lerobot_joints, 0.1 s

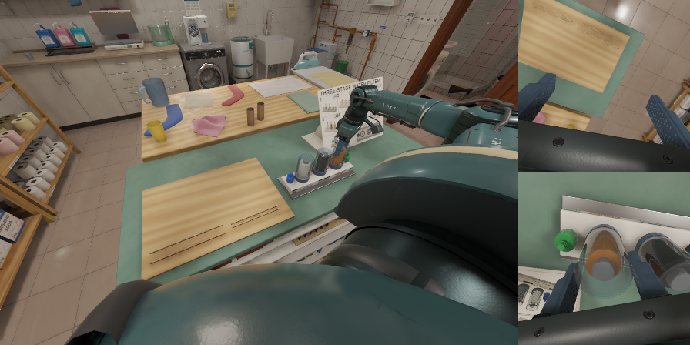R joints 42 84 -51 70 -91 80 152, 370 -635 130, 0 0 -100, -22 98 0, 57. L joints 149 3 -120 58 151 -106 47, 416 28 569, 0 0 -100, 0 100 0, 110. Torso joints 499. Base. Head -34 46. Camera 96 -46 568, 57 -39 -72, -57 -82 0
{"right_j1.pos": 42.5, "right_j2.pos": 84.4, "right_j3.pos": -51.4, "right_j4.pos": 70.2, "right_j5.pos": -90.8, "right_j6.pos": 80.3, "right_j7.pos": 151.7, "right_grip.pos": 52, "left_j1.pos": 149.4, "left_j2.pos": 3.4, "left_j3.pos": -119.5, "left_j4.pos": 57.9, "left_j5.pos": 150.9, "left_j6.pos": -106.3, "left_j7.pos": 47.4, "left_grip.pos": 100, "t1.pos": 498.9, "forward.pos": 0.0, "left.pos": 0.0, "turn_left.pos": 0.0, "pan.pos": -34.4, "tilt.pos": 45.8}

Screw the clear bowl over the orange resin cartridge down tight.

{"right_j1.pos": 42.8, "right_j2.pos": 84.2, "right_j3.pos": -51.2, "right_j4.pos": 69.8, "right_j5.pos": -90.8, "right_j6.pos": 81.0, "right_j7.pos": 151.6, "right_grip.pos": 46, "left_j1.pos": 149.5, "left_j2.pos": 3.5, "left_j3.pos": -119.5, "left_j4.pos": 58.1, "left_j5.pos": 150.9, "left_j6.pos": -106.2, "left_j7.pos": 47.4, "left_grip.pos": 100, "t1.pos": 499.0, "forward.pos": 0.0, "left.pos": 0.1, "turn_left.pos": 0.0, "pan.pos": -34.3, "tilt.pos": 45.7}
